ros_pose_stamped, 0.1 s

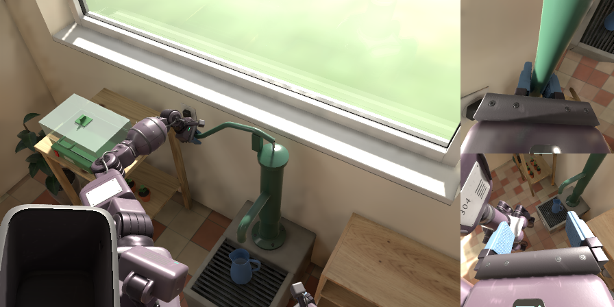R 500 -62 1148, -32 78 -54, 92 39 2, 94. L 415 822 814, 55 -5 -83, -52 -80 -30, 22. Camera 352 -381 2127, 11 63 -77, 98 -22 -5
right_pose: {position: {x: 0.4997, y: -0.0620, z: 1.1478}, orientation: {x: -0.480, y: -0.734, z: -0.273, w: 0.396}}
right_gripper: {position: 0.0940}
left_pose: {position: {x: 0.4151, y: 0.8218, z: 0.8143}, orientation: {x: -0.906, y: 0.308, z: -0.281, w: 0.070}}
left_gripper: {position: 0.0218}

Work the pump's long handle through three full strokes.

right_pose: {position: {x: 0.4987, y: -0.0640, z: 1.1473}, orientation: {x: -0.480, y: -0.733, z: -0.274, w: 0.396}}
left_pose: {position: {x: 0.4135, y: 0.8207, z: 0.8163}, orientation: {x: -0.906, y: 0.308, z: -0.281, w: 0.070}}
left_gripper: {position: 0.0618}
